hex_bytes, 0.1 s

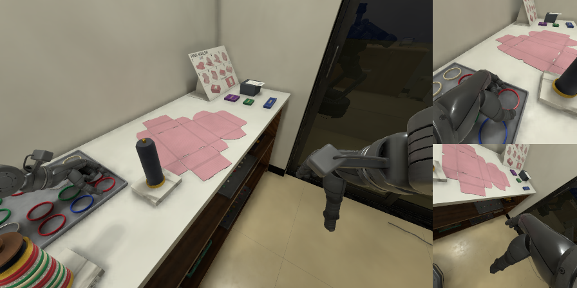R 193 287 215, 0 100 0, 0 0 100, 96, tips 15 -12 123, 21 106 124, 4 106 125, -13 107 122, -28 104 102. L -363 434 373, 56 82 10, 19 -1 -98, 37, tips 15 -10 125, 16 -80 126, 6 -44 68, -10 -41 61, -21 -40 55. Base. Camera 1265, 0 60 80, 100 0 0

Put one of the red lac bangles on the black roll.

8008008008008008000008008008008008008008008008008008008008008008008A18077957CC80E842C47800800800800800800800800800800800800800800800800800800
